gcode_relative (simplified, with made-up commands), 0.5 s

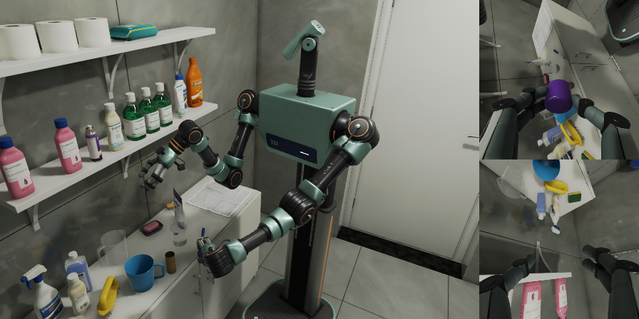R 579 -303 524, 71 -29 -64, 39 92 2, 72, tips 0 -45 145, 12 44 146, -12 44 146. L 520 -72 285, -37 -72 -59, 24 54 -81, 33, tips 0 26 145, 12 -24 146, -12 -25 146. Camera 1095 618 1135, -65 -59 -47, -67 74 0

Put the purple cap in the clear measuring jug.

T1 G91 G1 X-37.6 Y59.7 Z-62.0 A0.8 B1.2 C21.2 S71.8
T2 G91 G1 X0.0 Y0.0 Z0.0 A0.0 B0.0 C0.0 S17.9
